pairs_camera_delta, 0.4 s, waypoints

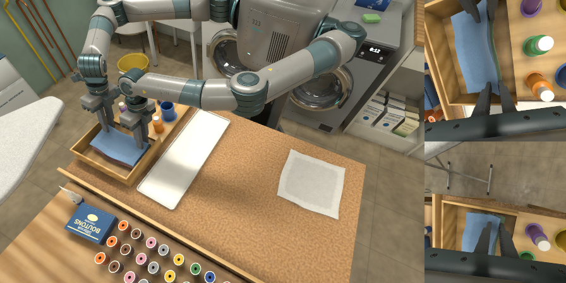R -410 -58 913, -11 71 70, 44 -60 67, 20. L -263 6 872, -11 71 70, 44 -59 67, 20. Base. Camera 1585, 2 -57 -82

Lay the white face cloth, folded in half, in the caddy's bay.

R: position x=+3 y=-5 z=+0 rotation rx=+0.0 ry=+0.1 rz=-0.1 | L: position x=+3 y=-6 z=+1 rotation rx=+0.1 ry=+0.0 rz=+0.0 | base forward=+0 left=+0 turn_left=+0.0
